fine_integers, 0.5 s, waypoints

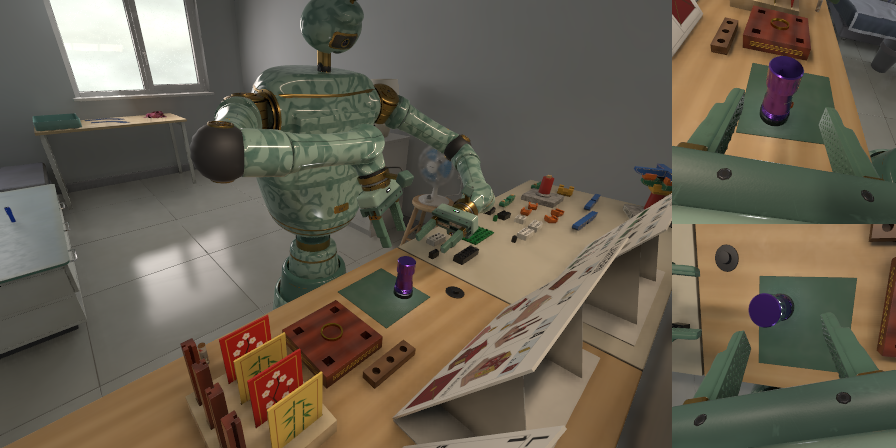R 426 -86 188, 31 21 -93, 25 -96 -14, 64. L 447 52 125, -5 -93 -36, -100 5 -1, 68. Base. Camera 824 -609 533, -67 59 -45, 66 76 1
42619,-8635,18758,-29016,-3360,-5000,6440,44695,5249,12534,14271,-15160,9838,6816,0,0,0

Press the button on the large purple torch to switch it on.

done
